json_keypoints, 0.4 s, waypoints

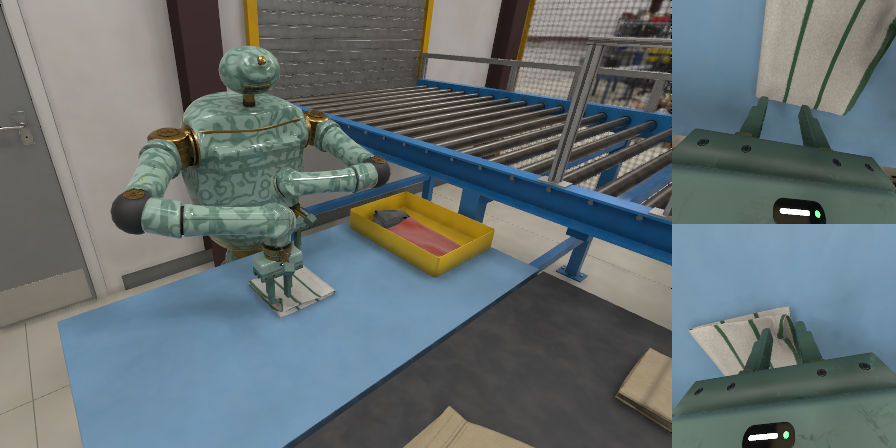R 493 -149 54, 0 0 -100, -1 -100 0, 34. L 353 -34 68, 1 0 -100, 0 -100 0, 44. Base. Camera 1167 -523 655, -69 56 -46, 62 78 3
{"right": {"points": [492.8, -149.0, 174.4, 493.1, -122.4, 54.3, 492.4, -176.2, 54.5]}, "left": {"points": [351.4, -33.0, 188.3, 353.2, -65.5, 68.5, 353.0, -1.6, 68.2]}, "base": [0.0, 0.0, 0.000]}

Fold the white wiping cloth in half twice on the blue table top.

{"right": {"points": [491.7, -149.0, 176.2, 492.1, -122.6, 56.1, 491.4, -176.4, 56.3]}, "left": {"points": [353.0, 71.5, 192.3, 353.5, 39.9, 72.3, 353.3, 103.7, 72.4]}}
